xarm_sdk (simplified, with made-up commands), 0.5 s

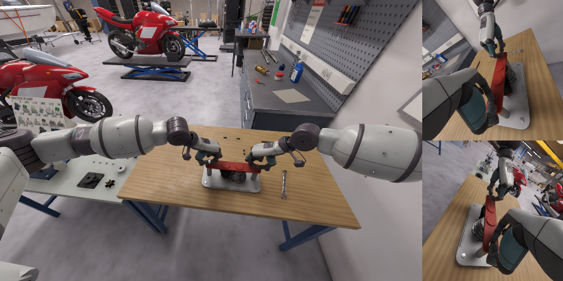R 570 -159 115, -1 -2 -100, 34 94 -2, 0, tips 25 43 133, 28 71 136, 9 55 79. L 569 69 116, 0 1 -100, -50 86 0, 0, tips 24 -42 133, 28 -69 136, 9 -56 80. Base. Camera 155 10 671, 71 9 -70, 12 -99 0
right.set_servo_cartesian([570.0, -158.7, 115.4, -178.9, 0.0, 160.3])
right.set_gripper_position(0)
right.move_thumb(24.8, 43.1, 132.9)
right.move_index(27.7, 70.7, 135.8)
right.move_middle(8.9, 55.5, 78.6)
left.set_servo_cartesian([568.7, 69.4, 115.6, 179.8, 0.4, -149.8])
left.set_gripper_position(2)
left.move_thumb(24.4, -41.9, 133.3)
left.move_index(28.2, -69.3, 136.0)
left.move_middle(8.7, -55.9, 79.7)
base.move(0.0, 0.0, 0.0)

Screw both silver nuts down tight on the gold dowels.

right.set_servo_cartesian([570.3, -160.5, 114.4, -179.7, 0.3, 122.7])
right.move_thumb(25.3, 51.0, 129.4)
right.move_index(28.9, 62.2, 131.5)
right.move_middle(8.9, 55.6, 78.6)
left.set_servo_cartesian([570.1, 68.7, 115.8, 180.2, 0.1, -187.3])
left.set_gripper_position(0)
left.move_thumb(25.3, -49.7, 129.6)
left.move_index(28.8, -61.5, 132.0)
left.move_middle(8.7, -55.4, 80.4)
base.move(0.0, -0.1, 0.0)
